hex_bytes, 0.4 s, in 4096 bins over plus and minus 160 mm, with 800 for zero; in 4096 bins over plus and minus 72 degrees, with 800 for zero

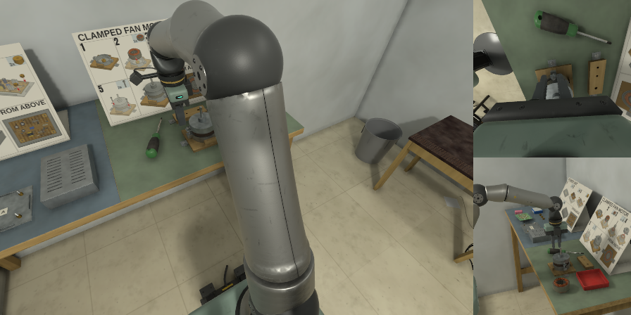R -168 437 558, -1 100 -1, -40 0 92, 20. Base. Camera 540, 0 74 68, 100 0 0

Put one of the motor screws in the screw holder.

78A8178597F67F0867D08800800800
